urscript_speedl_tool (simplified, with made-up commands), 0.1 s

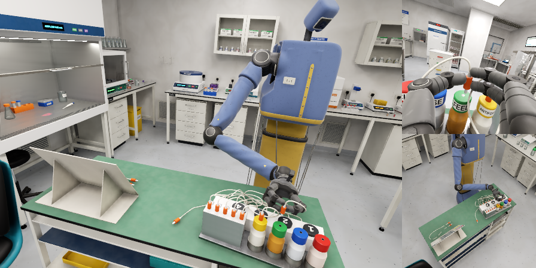R 323 511 596, -35 -6 -94, -92 -16 35, 5, tips 0 -16 158, 15 11 159, -15 13 159. Base. Camera 718, 2 38 92, 100 -6 0

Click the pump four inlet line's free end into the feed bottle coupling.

speedl(in_tool([-0.014, 0.003, 0.042, 0.00, 0.00, 0.00]), a=5)
rq_move(255)
set_thumb([0.000, 0.000, 0.000])
set_index([0.000, 0.000, 0.000])
set_middle([0.000, 0.000, 0.000])
set_base([0.000, 0.000, 0.00])
